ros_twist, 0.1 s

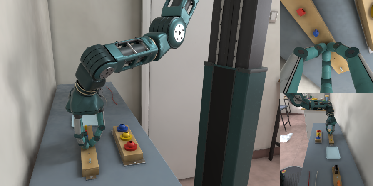R 530 71 39, 0 0 -100, -30 95 0, 2, tips 0 -8 153, 8 5 153, -9 5 154. Camera 669 640 347, -45 -85 -28, -88 47 1

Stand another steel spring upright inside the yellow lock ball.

twist: {linear: {x: 0.000, y: 0.000, z: 0.000}, angular: {x: 0.00, y: 0.00, z: 0.00}}
gripper: {position: 0.000}
thumb: {thumb_x: 0.000, thumb_y: 0.000, thumb_z: 0.000}
index: {index_x: 0.000, index_y: 0.000, index_z: 0.000}
middle: {middle_x: 0.000, middle_y: 0.000, middle_z: 0.000}
